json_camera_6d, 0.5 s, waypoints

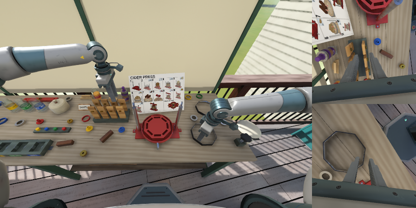R 272 197 626, 0 69 72, -70 52 -49, 30. L -249 -41 627, 0 69 73, 3 73 -69, 34. Base. Head -1 46. Camera 668, 0 -69 -72
{"right": {"position": [0.272, 0.197, 0.626], "rotation": [0.718, 0.502, -0.483, -0.696, 0.521, -0.494], "gripper": 0.030}, "left": {"position": [-0.249, -0.041, 0.627], "rotation": [1.000, -0.020, 0.016, 0.026, 0.725, -0.688], "gripper": 0.034}, "base": [0.000, 0.000, 0.000], "head": [-0.019, 0.804]}

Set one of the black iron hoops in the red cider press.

{"right": {"position": [0.272, 0.241, 0.672], "rotation": [0.718, 0.502, -0.483, -0.696, 0.520, -0.494], "gripper": 0.030}, "left": {"position": [-0.249, -0.041, 0.627], "rotation": [1.000, -0.020, 0.016, 0.026, 0.725, -0.688], "gripper": 0.034}, "base": [0.000, 0.000, 0.001], "head": [-0.020, 0.803]}
